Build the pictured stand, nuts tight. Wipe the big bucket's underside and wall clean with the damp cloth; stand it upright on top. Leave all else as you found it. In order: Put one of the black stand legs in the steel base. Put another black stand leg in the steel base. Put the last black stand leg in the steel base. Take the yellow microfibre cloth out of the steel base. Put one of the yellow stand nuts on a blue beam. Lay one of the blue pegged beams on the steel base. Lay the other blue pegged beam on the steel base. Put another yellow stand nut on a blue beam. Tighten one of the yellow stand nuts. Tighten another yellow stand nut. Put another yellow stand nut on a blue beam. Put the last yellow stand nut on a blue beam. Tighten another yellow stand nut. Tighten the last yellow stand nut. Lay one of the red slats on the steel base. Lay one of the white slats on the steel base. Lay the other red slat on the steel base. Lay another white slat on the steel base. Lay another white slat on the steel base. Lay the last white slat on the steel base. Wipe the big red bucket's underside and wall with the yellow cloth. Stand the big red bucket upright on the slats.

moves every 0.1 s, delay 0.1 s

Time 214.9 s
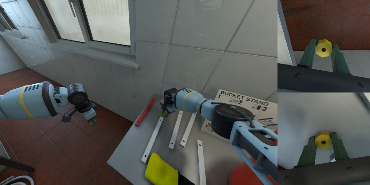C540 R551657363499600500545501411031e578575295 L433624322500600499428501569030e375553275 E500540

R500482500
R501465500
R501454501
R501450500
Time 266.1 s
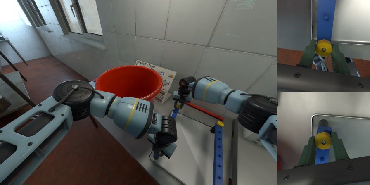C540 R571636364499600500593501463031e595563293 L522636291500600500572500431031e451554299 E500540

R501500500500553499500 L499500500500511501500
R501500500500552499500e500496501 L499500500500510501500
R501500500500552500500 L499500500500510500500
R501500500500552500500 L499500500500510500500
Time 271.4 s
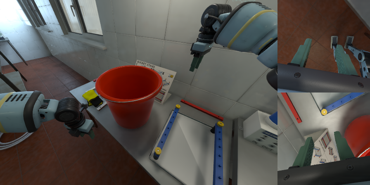C540 R572559364500600500425500434043e590527292 L431628305499600500598501481048e370542269 E500540

B501501500
B502503499
B504506497
R499500501 B505508496
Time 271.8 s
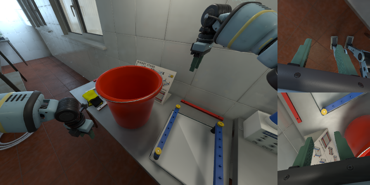C540 R572559364500600500425500434043e590527292 L431628305499600500598501481048e370542269 E500540

B506510496
B508511496
B509513494
B511515493
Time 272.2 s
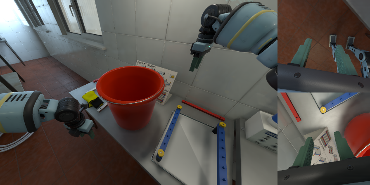C540 R572559364500600501425500434043e590527292 L431628305499600500598501481048e370542269 E500540

B512518492
B513520492
B514521491
B516523490
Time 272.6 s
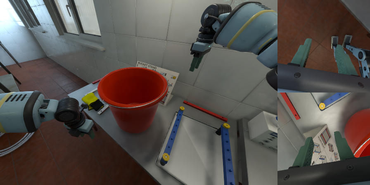C540 R572559364500600500425500434043e590527292 L431628305499600500598501481048e370542269 E500540

B517525489
L500501501 B518526488
B520528488
B521529487
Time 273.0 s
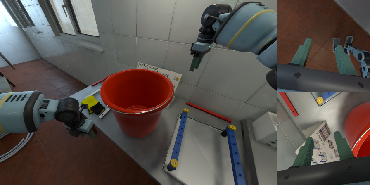C540 R572559364500600500425500434043e589527293 L431628305499600500598501481048e369542271 E500540

B521531486
B522532486
B523534486
B524534485
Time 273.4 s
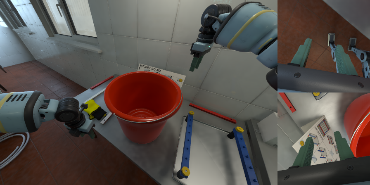C540 R572559364500600501425500434043e590527292 L431628305499600500598501481048e370542269 E500540

B524535484
B525536484
B526537484
B527538484
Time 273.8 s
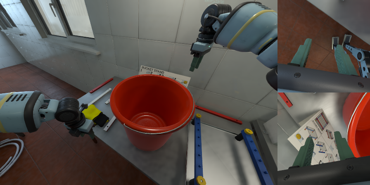C540 R572559364499600501425500434043e590527292 L431628305499600500598501481048e370542269 E500540

B527538483
B527539483
B527539483
B527539483
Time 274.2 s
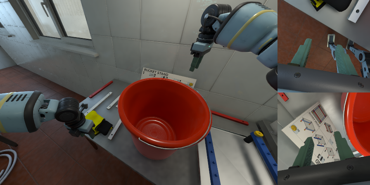C540 R572559364500600500425500434043e588527293 L431628305499600500598501481048e369542271 E500540

B527540482
B527540482
B528539483
B528539483
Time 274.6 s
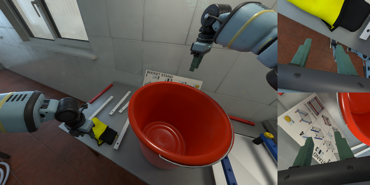C540 R572559364500600500425500434043e588527293 L431628305499600500598501481048e369542272 E500540

B527539483
B526538483
B526538483
B526537484
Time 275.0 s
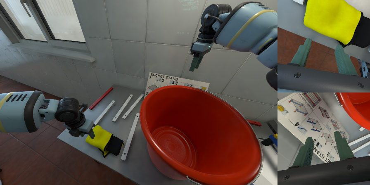C540 R572559364500600500425500434043e588527293 L431628305499600500598501481048e369542271 E500540

B525536484
B525536484
B524535485
B523533486
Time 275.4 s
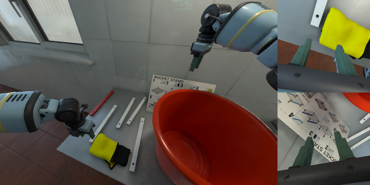C540 R572559364500600500425500434043e590527292 L431628305499600500598501481048e371542269 E500540

B522532486
B521531486
B520529487
B520528488
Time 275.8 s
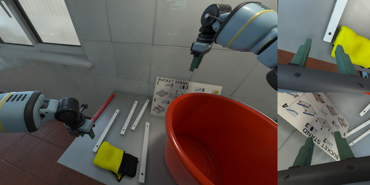C540 R572559364500600500425500434043e590527292 L431628305499600500598501481048e371542269 E500540

B519527488
B517525489
B516523490
B515521491
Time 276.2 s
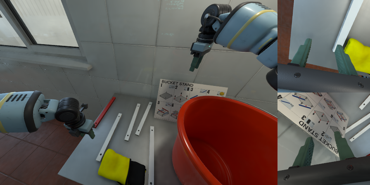C540 R572559364500600500425500434043e589526292 L431628305499600500598501481048e370542270 E500540

B513520491
B512518492
B511516493
B509514494
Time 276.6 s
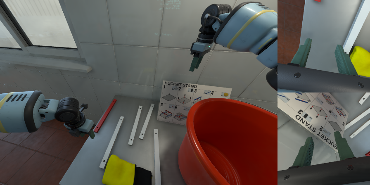C540 R572559364500600500425500434043e590527292 L431628305499600500598501481048e371542269 E500540

B508512495
B507509496
B505507497
B504506498
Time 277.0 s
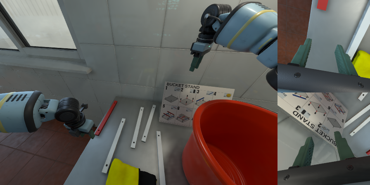C540 R572559364500600500425500434043e590527292 L431628305499600500598500481048e371542269 E500540

hold
B501501499
hold
hold
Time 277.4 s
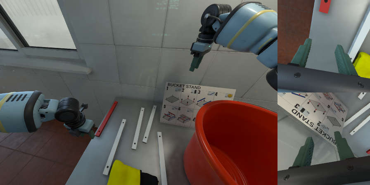C540 R572559364500600500425500434043e590526292 L431628305499600500598500481048e371542269 E500540

hold
hold
L502500519
L505500538
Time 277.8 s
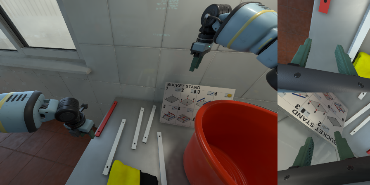C540 R572559364500600500425500434043e590527292 L431628305499600500598501481048e371542269 E500540

L507501549500501500500
L507501552e528501527
L507501553e529503526
L507500553500501500500e531506525
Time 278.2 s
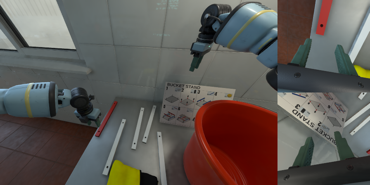C540 R572559364500600500425500434043e590526292 L433629322499600499598501480048e380543279 E500540

L507501553e533509524
L507500552e535511523
L506501544e533511519
L505500534501501500500e528509514
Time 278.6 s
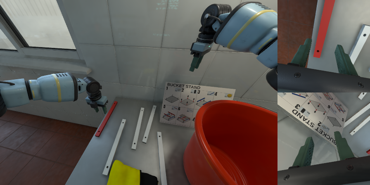C540 R572559364500600500425500434043e590527292 L436629348499600499598500479048e395547290 E500540

L502500519
L500501506
hold
hold
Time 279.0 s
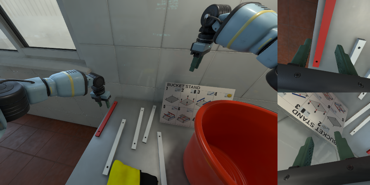C540 R572559364500600500425500434043e590527292 L437629358499600499598500479048e402550294 E500540

R500500500500500500506 L499515500
L500531500500499500500
L500540500
L500540500e510521503
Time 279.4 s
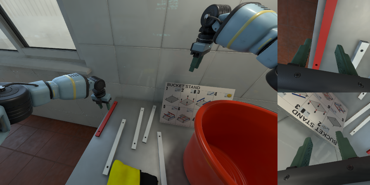C540 R572559364500600500425500434049e590527292 L437636357499600499598501479048e404554295 E500540

L500537499
L501531499
L500526500
L499524500
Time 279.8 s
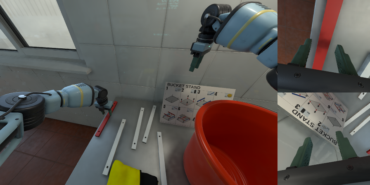C540 R572559364500600500425500434049e590526292 L437651357499600499598500479048e408563295 E500540

L500514500
L500504500
hold
L500500500500500500469
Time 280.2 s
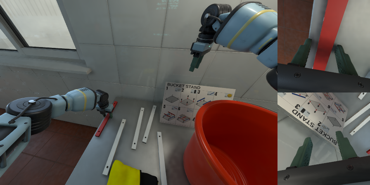C540 R572559364500600500425500434049e590526292 L437658357499600499598500479048e410568295 E500540

hold
hold
hold
hold
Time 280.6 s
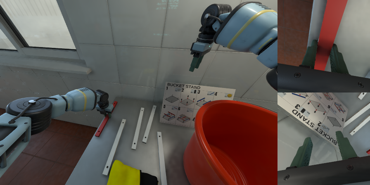C540 R572559364500600500425500434049e590527292 L437658357499600499598500479026e410568295 E500540

hold
L500498500
L500488500
L500478501
L500482500
Le499493501
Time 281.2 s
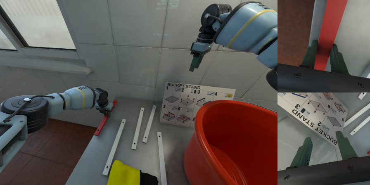C540 R572559364500600500425500434049e590526292 L437655357499600499598501479026e408564295 E500540

L500499500
hold
hold
hold
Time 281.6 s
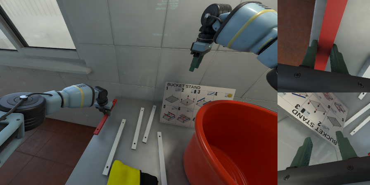C540 R572559364500600500425500434049e590526292 L437652357499600499598501479026e408563295 E500540

L501500499
R501500500
L500500500
hold
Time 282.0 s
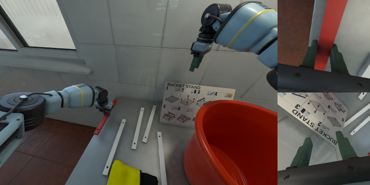C540 R572559364500600500425500434049e590526292 L437652357499600499598500479026e408563295 E500540

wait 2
B499502500
B497506500
R499499499 B494511500
B491516499
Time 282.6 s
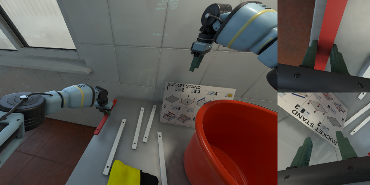C540 R572559364499600500425500434049e589526292 L437652357499600499598501479026e407563295 E500540

B489520499
B488523499
L500500500 B486527499
B484530499
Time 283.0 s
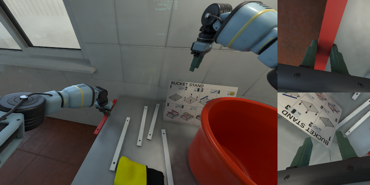C540 R572559364500600500425500434049e590526292 L437652357499600499598501479026e408563295 E500540

B483532499
B482534499
B481535499
B480536499
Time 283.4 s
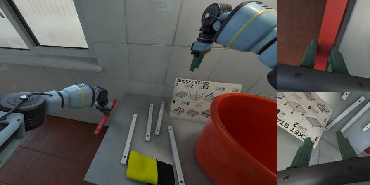C540 R572559364500600500425500434049e590526292 L437652357499600499598500479026e408563295 E500540

B480537499
B481537498
B481536498
B482535499
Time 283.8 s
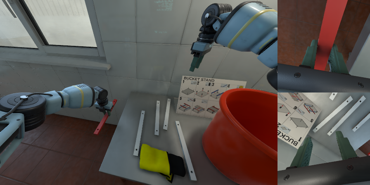C540 R572559364500600500425500434049e590526292 L437652357499600499598500479026e408563295 E500540

B483532499
B484530499
B485527499
B487524499
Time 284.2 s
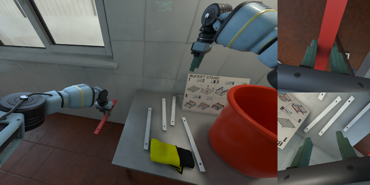C540 R572559364500600500425500434049e590526292 L437652357499600499598500479026e408563295 E500540

B489521499
B491516500
B494512500
B496507500
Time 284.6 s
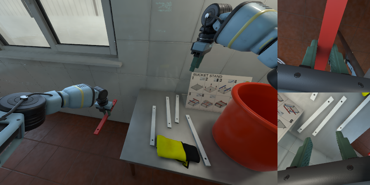C540 R572559364500600501425500434049e590526292 L438652357500600499598500479026e407563295 E500540

B498503500
B501503500
B504507499
B506512499
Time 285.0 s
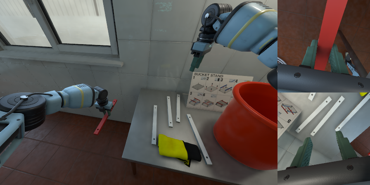C540 R572559364500600501425500434049e590526292 L437652357499600499598501479026e407563296 E500540

B509517499
B511522499
B513527499
B515530499
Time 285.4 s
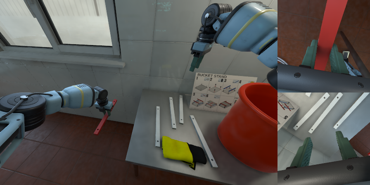C540 R572559364499600501425500434049e590526292 L437652357499600499598501479026e408563295 E500540

B517532499
B518534499
B519536498
B519536498
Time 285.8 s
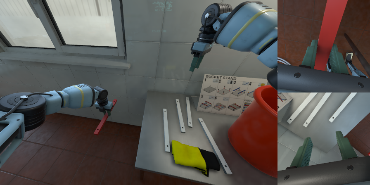C540 R572559364500600500425500434049e588526293 L437652357499600499598501479026e406563296 E500540

B518535499
B517534499
B517532498
B516530498
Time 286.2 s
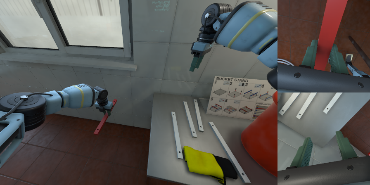C540 R572559364500600500425500434049e590526292 L437652357499600499598500479026e408563295 E500540

B514526499
B511522499
B509518499
B507513500
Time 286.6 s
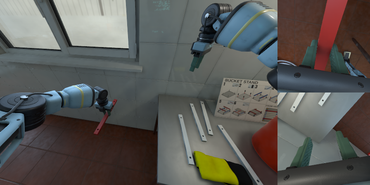C540 R572559364500600500425500434049e591526292 L438652357500600499598500479026e408563295 E500540

B504508500
hold
hold
hold
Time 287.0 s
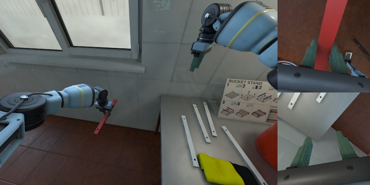C540 R572559364500600500425500434049e591526292 L438652357500600499598500479026e408563295 E500540

hold
hold
hold
hold
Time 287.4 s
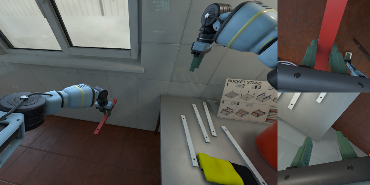C540 R572559364500600500425500434049e590526292 L437652357499600499598500479026e408563295 E500540

R502501499500499500500
R507509498500493500500
R513518497500486500500
R517523496500483500500
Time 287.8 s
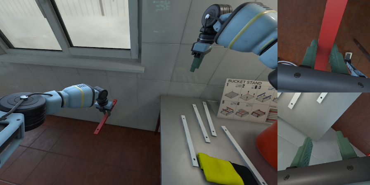C540 R573560363500600500428500430049e592527292 L438652357499600499598500479026e408563295 E500540

R518524495500482500500
R518523495500481500500
R518523496500481500500
R518523496500482500500
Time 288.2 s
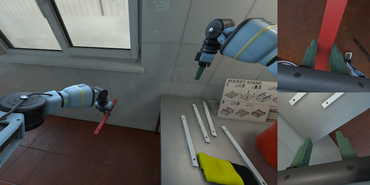C540 R581571361500600501450500413049e601533289 L437652357499600499598500479026e408563295 E500540

R518525495500482501500
R518524495500481501500
R518523495500481500500
R518523496500482500500
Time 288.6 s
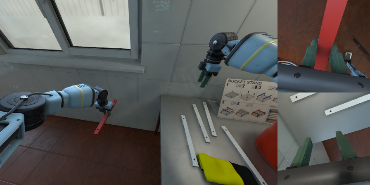C540 R589581360499600501477500403049e608538286 L437652357499600499598500479026e408563295 E500540

R518524496500482500500
R518524495500481500500
R518524495500481500500
R518523496500482500500
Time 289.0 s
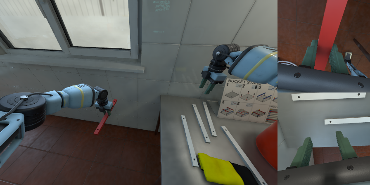C540 R597592358499600500506500400049e613544282 L437652357499600499598500479026e408563295 E500540

R518524495500482500500
R518524495500481500500
R518523495500481500500
R518524496501482500500
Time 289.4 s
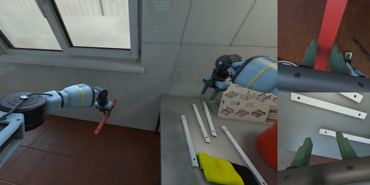C540 R605602356500600500534500406049e617548279 L437652357499600499598500479026e408563295 E500540

R518524496501482500500
R518524495500481500500
R518523495500481500500
R518523496500482500500
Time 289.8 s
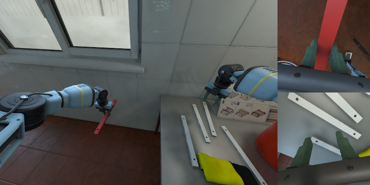C540 R613613354500600500559501419049e620553277 L437652357499600499598500479026e408563295 E500540

R518524496500482500500
R517524496500481500500
R518523495501481500500
R518524495501481500500
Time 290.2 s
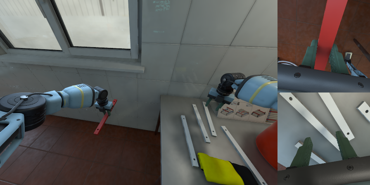C540 R621624352500600500579500439049e621558275 L437652357499600499598500479026e408563295 E500540

R518523495500482500500
R515521496500484500500
R513517497500487500500
R508510499500492500500
